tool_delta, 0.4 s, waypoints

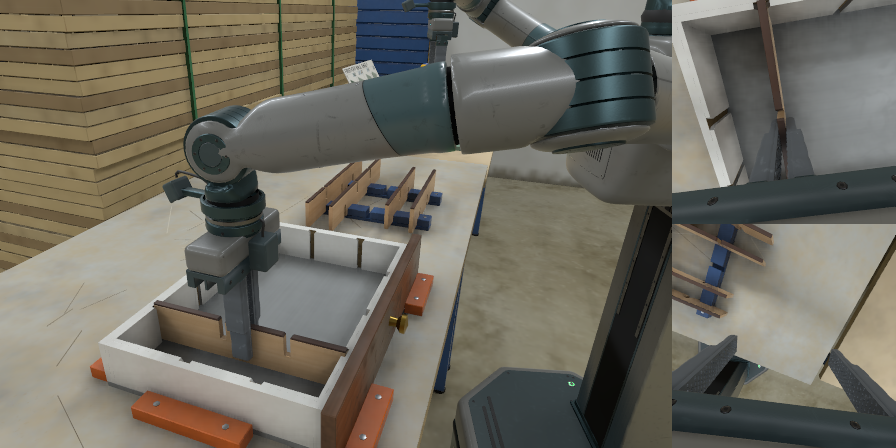R 261 183 1277, 0 100 0, 9 0 100, 128. L -108 388 477, 0 100 0, 35 0 94, 8. Base. Camera 426, 1 42 91, 100 -1 0

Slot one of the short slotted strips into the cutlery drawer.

R500500500500500500500 L500501506500500500492 B500500500
